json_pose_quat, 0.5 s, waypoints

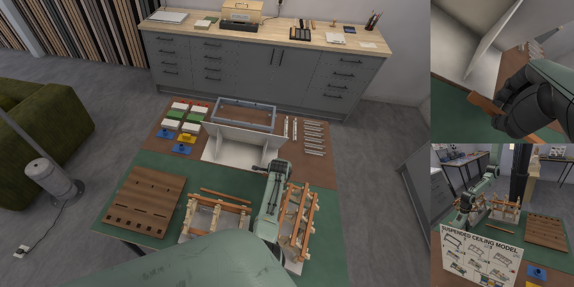R 508 494 43, 5 -8 -100, 73 69 -1, 7, tips 19 42 149, 31 68 150, 8 68 150, -13 49 72. Base. Head 72 50. Camera 54 74 948, 20 61 -76, 95 -31 0
{"arm": {"position": [0.508, 0.494, 0.043], "rotation": [0.039, 0.395, 0.918, -0.024], "gripper": 0.007, "thumb": [0.019, 0.042, 0.149], "index": [0.031, 0.068, 0.150], "middle": [0.008, 0.068, 0.150], "ring": [-0.013, 0.049, 0.072]}, "base": [0.000, 0.000, 0.000], "head": [1.252, 0.869]}

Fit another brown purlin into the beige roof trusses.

{"arm": {"position": [0.508, 0.494, 0.161], "rotation": [0.038, 0.395, 0.918, -0.027], "gripper": 0.000, "thumb": [0.020, 0.054, 0.145], "index": [0.030, 0.062, 0.148], "middle": [0.007, 0.063, 0.147], "ring": [-0.013, 0.050, 0.069]}, "head": [1.249, 0.869]}
